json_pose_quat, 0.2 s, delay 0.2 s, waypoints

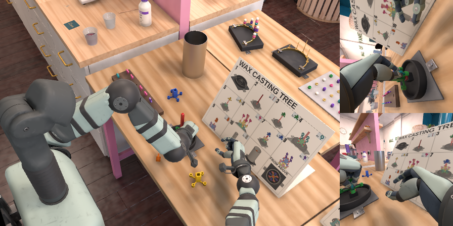R 618 23 77, -16 84 -52, 86 38 34, 17, tips 13 19 105, 13 59 105, 5 37 62, -8 34 56. L 539 128 67, 4 44 -90, -93 -30 -19, 0, tips 10 -37 105, 14 -44 106, 5 -38 53, -8 -37 46. Base. Camera 65 -477 1093, 36 54 -76, 84 -54 1
{"right": {"position": [0.618, 0.023, 0.077], "rotation": [0.308, -0.406, -0.770, -0.384], "gripper": 0.017, "thumb": [0.013, 0.019, 0.105], "index": [0.013, 0.059, 0.105], "middle": [0.005, 0.037, 0.062], "ring": [-0.008, 0.034, 0.056]}, "left": {"position": [0.539, 0.128, 0.067], "rotation": [0.199, -0.799, 0.556, 0.114], "gripper": 0.000, "thumb": [0.010, -0.037, 0.105], "index": [0.014, -0.044, 0.106], "middle": [0.005, -0.038, 0.053], "ring": [-0.008, -0.037, 0.046]}, "base": [0.000, 0.000, 0.000]}

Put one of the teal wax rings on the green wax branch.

{"right": {"position": [0.618, 0.022, 0.076], "rotation": [0.305, -0.409, -0.770, -0.383]}, "left": {"position": [0.539, 0.128, 0.060], "rotation": [0.197, -0.799, 0.556, 0.115], "thumb": [0.011, -0.039, 0.104], "index": [0.015, -0.042, 0.105], "middle": [0.005, -0.038, 0.054], "ring": [-0.008, -0.036, 0.048]}}
